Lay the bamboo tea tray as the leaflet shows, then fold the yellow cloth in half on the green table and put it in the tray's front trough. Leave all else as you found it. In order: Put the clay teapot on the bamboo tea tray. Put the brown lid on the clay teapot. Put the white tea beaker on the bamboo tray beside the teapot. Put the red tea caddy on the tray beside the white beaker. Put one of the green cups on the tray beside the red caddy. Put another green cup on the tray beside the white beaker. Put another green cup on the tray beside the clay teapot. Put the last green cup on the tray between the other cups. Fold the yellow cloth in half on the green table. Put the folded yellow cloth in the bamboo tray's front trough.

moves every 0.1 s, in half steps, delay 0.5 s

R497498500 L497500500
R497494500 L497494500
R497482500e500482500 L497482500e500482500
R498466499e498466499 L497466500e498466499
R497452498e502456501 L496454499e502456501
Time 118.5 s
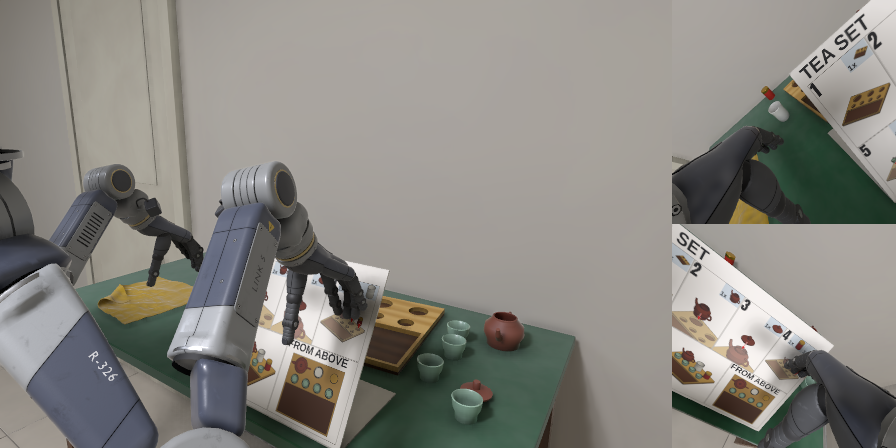C513 R493569399500600500562500578096t515488623i521606624m504606625r487607622l472604602e473567319 L414576473500600500438500422096t515512623i521394624m504394625r487393622l472396602e383578401

R496446499e506452505 L497446498e508452503
R497450500e505454504 L498450499e505454504
R497456500e502458501 L497458500e502458501
R497458500e500460500 L497460500e500460500
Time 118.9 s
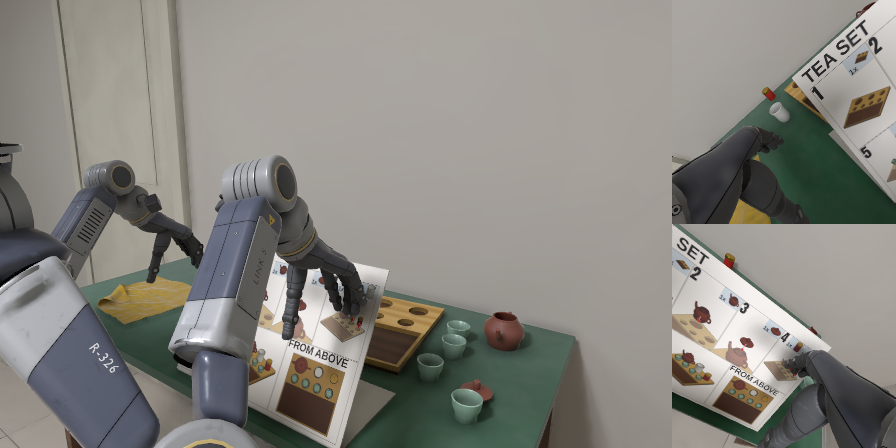C513 R493566399500600500562500578096t515488623i521606624m504606625r487607622l472604602e474565319 L414573473500600500437500422096t515512623i521394624m504394625r487393622l472396602e383577402

R497458500e500458500 L497458500e500458500
R497464500e496462499 L496464499e496462499
R497478498e492474497 L496480499e491474495
L497494500
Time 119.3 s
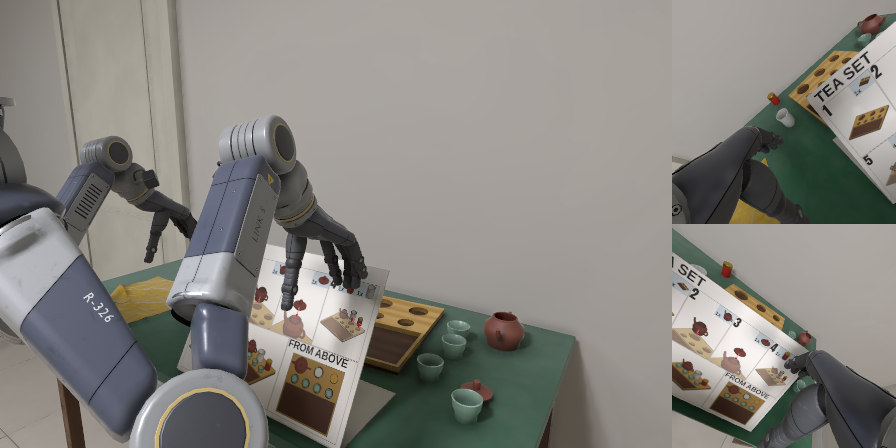C513 R493555399500600500562500578096t515488623i521606624m504606625r487607622l472604602e474555319 L414562473500600500438500422096t515512623i521394624m504394625r487393622l472396602e384567402

R497498500
hold
hold
hold
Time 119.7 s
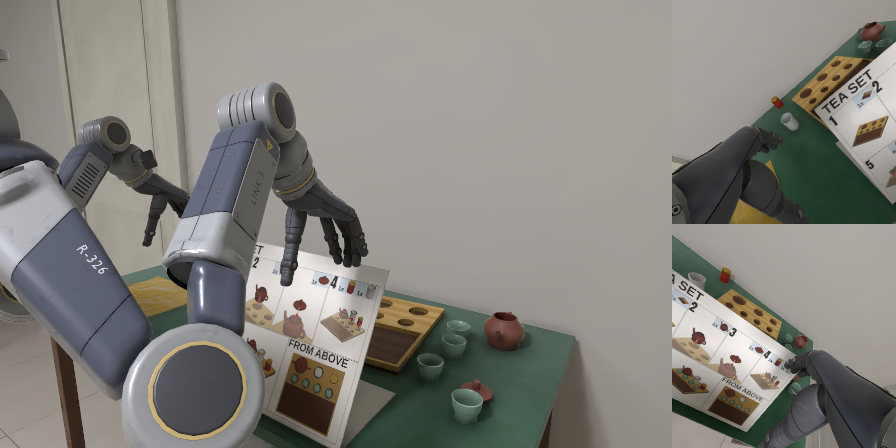C513 R493547399500600500562500578096t515488623i521606624m504606625r487607622l472604602e474546319 L414554473500600500437500422096t515512623i521394624m504394625r487393622l472396602e383558402

R496474499 L475510503500502500500
R496450499 L450524509500506500500
R496432499 L426538516500508500500
R496426502e545436510 L412546517500510497500
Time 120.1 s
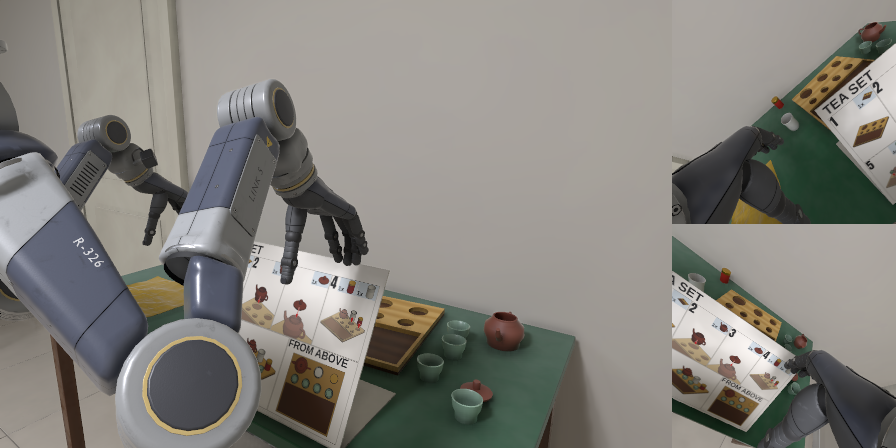C513 R493547399500600500562500578096t515488623i521606624m504606625r487607622l472604602e474545319 L414554473500600500437500422096t515512623i521394624m504394625r487393622l472396602e383556401

R496436502e541430497 L407550518500514497500
R497454498e527442488 L407550518500514500500
R498476499e513470493 L409548517500512500500
Re505490497 L418546517500510500500
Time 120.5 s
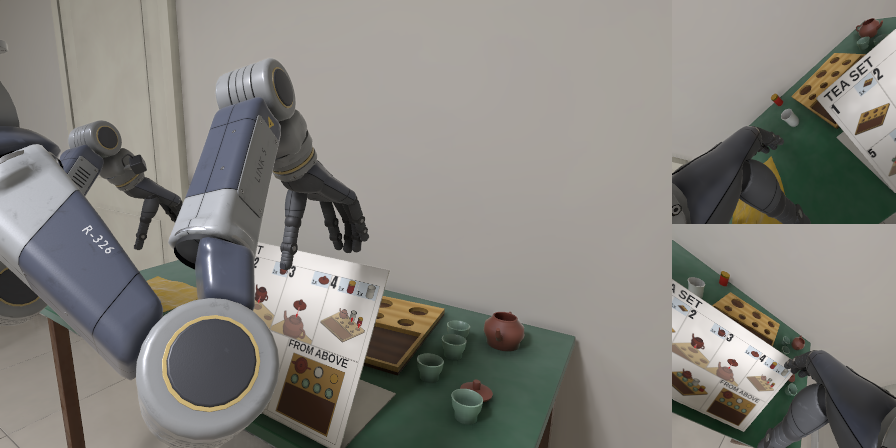C513 R493540399500600500562500578096t515488623i521606624m504606625r487607622l472604602e477542320 L407558474500600500435500424096t515512623i521394624m504394625r487393622l472396602e380559402

R497500500 L436536513500508500500
L455524508
L476510504
L492502501
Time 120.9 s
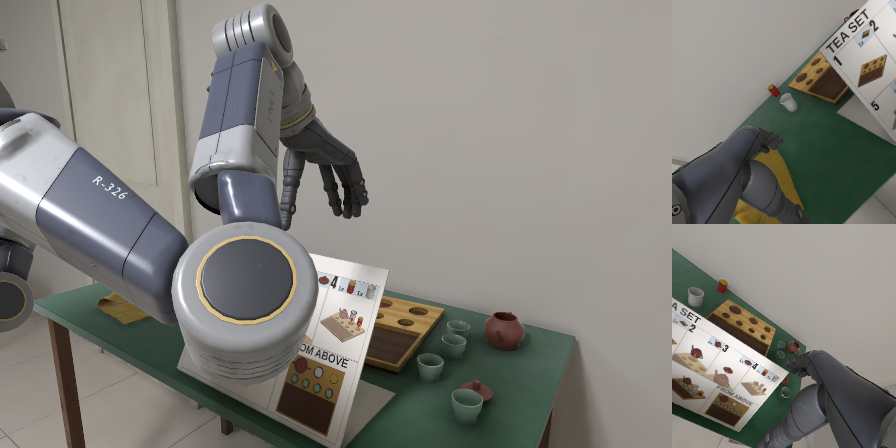C513 R493528399500600500562500578096t515488623i521606624m504606625r487607622l472604602e485528320 L387569478500600500428500431096t515512623i521394624m504394625r487393622l472396602e367566403

hold
hold
hold
hold
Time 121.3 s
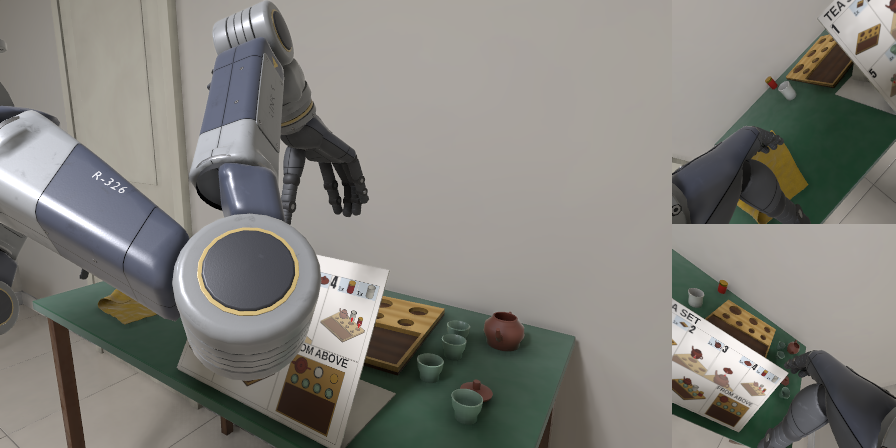C513 R493528399500600500562500578096t515488623i521606624m504606625r487607622l472604602e485527320 L375576481501600500425500434096t515512623i521394624m504394625r487393622l472396602e360569404

R496498499
R494496498 L497498498
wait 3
Re503488490
Re508460468
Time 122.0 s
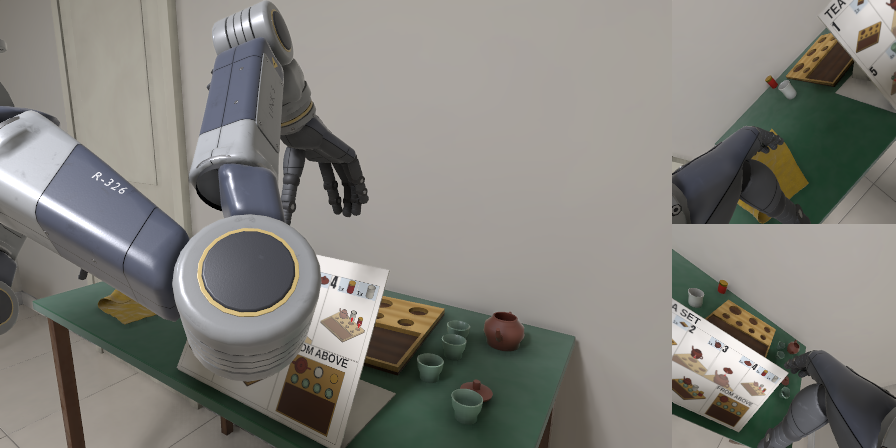C513 R493528399500600500562500578096t515488623i521606624m504606625r487607622l472604602e485527320 L375576481500600500425500434096t515512623i521394624m504394625r487393622l472396602e359569405

R498498499e509440453
Re506430451
Re502426456
Re498424460
Re494420462
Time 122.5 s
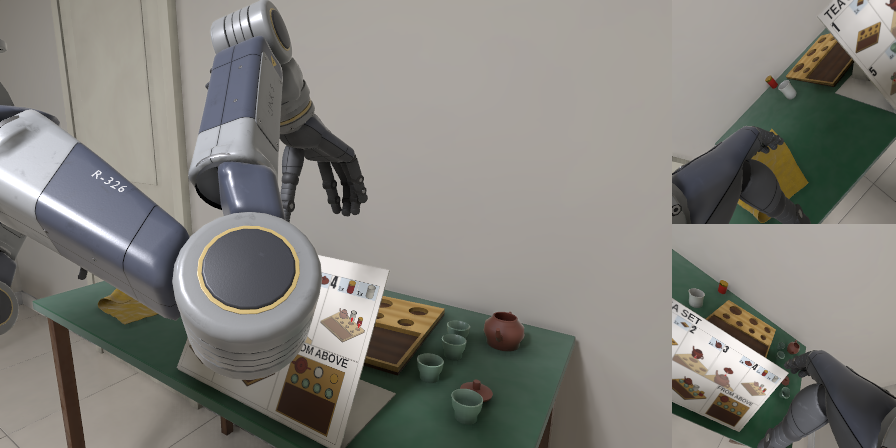C513 R492527399500600500562500578096t515488623i521606624m504606625r487607622l472604602e486526319 L374576481500600500425500434096t515512623i521394624m504394625r487393622l472396602e359569404

Re491418467 Le509500502
Re487418472
Re483418479
Re484432488
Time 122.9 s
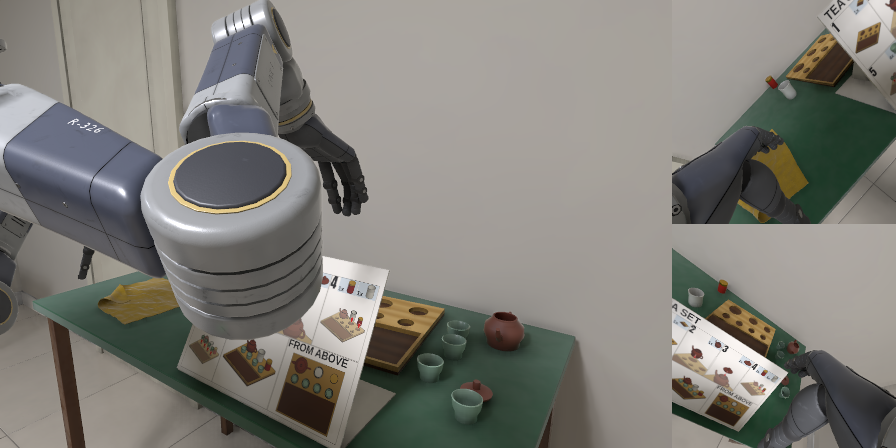C513 R493527399500600500562500578096t515488623i521606624m504606625r487607622l472604602e487511309 L374576481500600500425500434096t515512623i521394624m504394625r487393622l472396602e359568404

hold
hold
hold
hold
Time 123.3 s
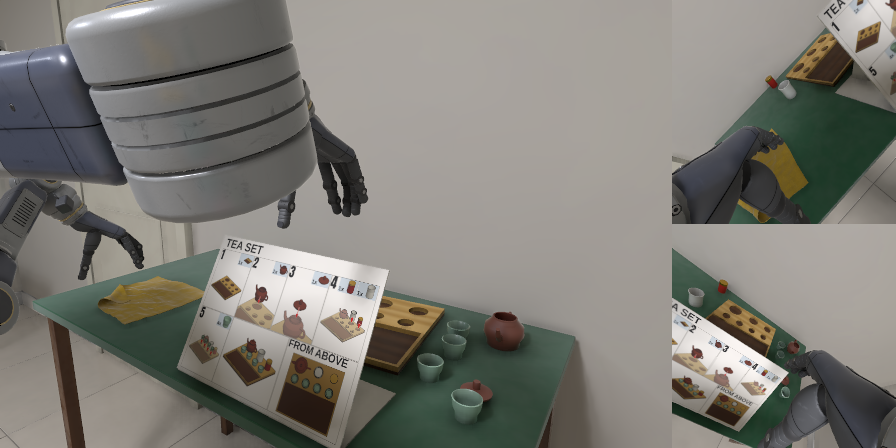C513 R492528399500600500562500578096t515488623i521606624m504606625r487607622l472604602e485492302 L374576481500600500425500434096t515512623i521394624m504394625r487393622l472396602e360569404

Re503508502
Re509532507
Re513546510
Re510538510
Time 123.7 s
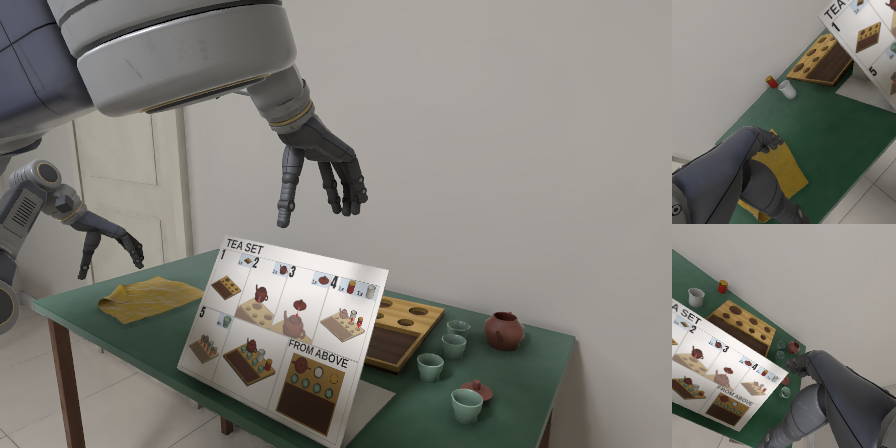C513 R492528399500600500562500578096t515488623i521606624m504606625r487607622l472604602e483484300 L374576481500600500425500434096t515512623i521394624m504394625r487393622l472396602e360568404

hold
hold
hold
B501500500
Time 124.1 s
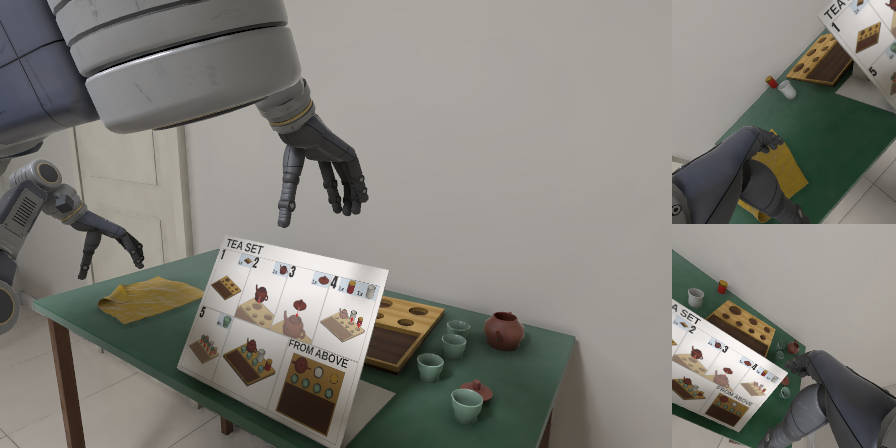C513 R492527399500600500562500578096t515488623i521606624m504606625r487607622l472604602e484487300 L374576481500600500425500434096t515512623i521394624m504394625r487393622l472396602e360568404

B506498503
B514494508
B524489514
R507504503500500500500 B534486519
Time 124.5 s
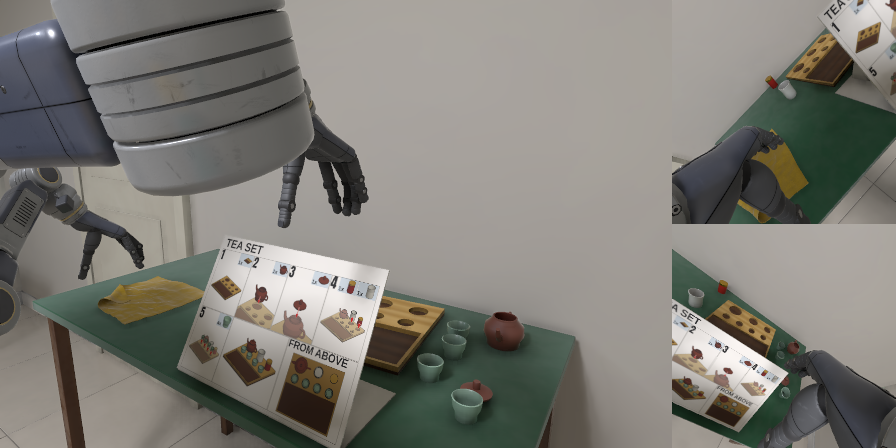C513 R493527399500600500562500578096t515488623i521606624m504606625r487607622l472604602e485492301 L374576481500600500425500434096t515512623i521394624m504394625r487393622l472396602e360569405

R507504504 B542483523
B548481526
B552479529
B555479530
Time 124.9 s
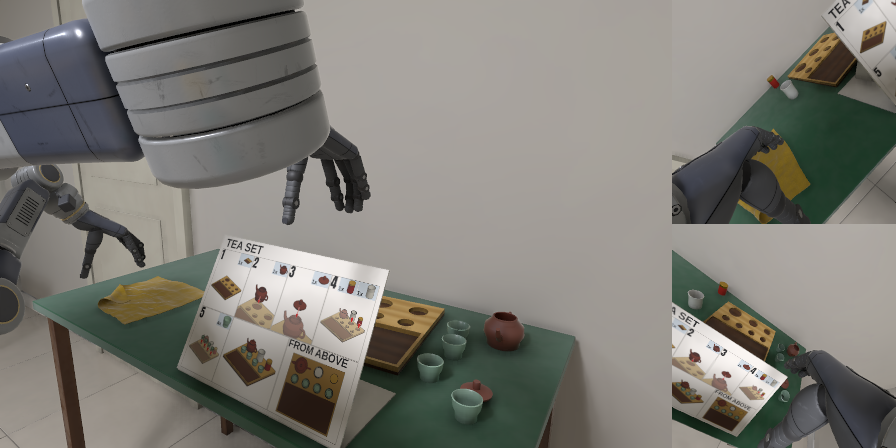C513 R494527403500600500561500579096t515488623i521606624m504606625r487607622l472604602e488492304 L375576483501600500426501433096t515512623i521394624m504394625r487393622l472396602e362569406

B556478531
B556478531
B554479530
B550480528
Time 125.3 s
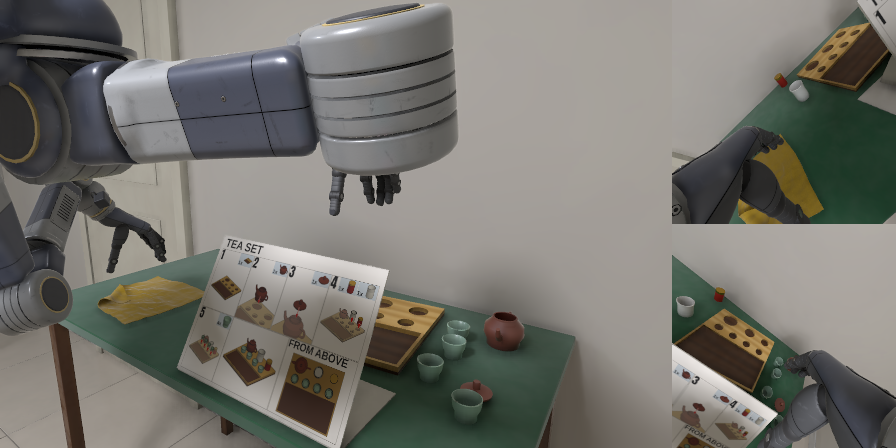C513 R512528427500600500554500584096t515488623i521606624m504606625r487607622l472604602e514492329 L386576496500600500432500427096t515512623i521394624m504394625r487393622l472396602e380569419

B544482525
L495498497500500500500 B537485521
B529488516
B520492511
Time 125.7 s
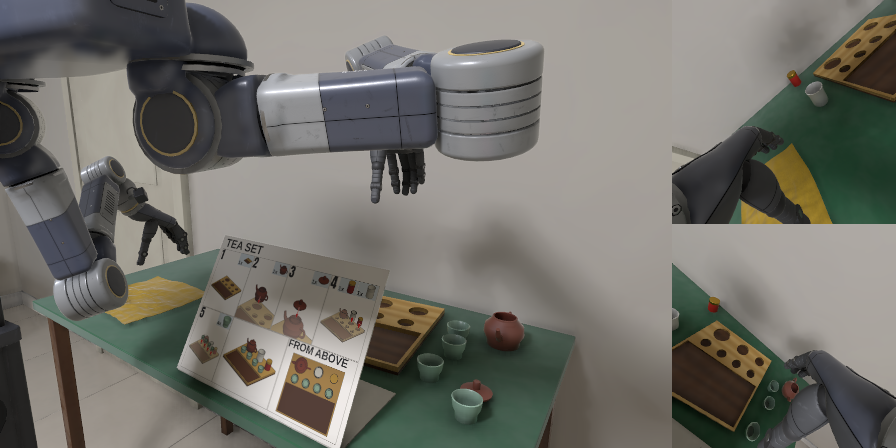C513 R526528451500600500547500588096t515488623i521606624m504606625r487607622l472604602e533492350 L394576509500600500439500421096t515512623i521394624m504394625r487393622l472396602e392569430

B510496506
hold
hold
hold
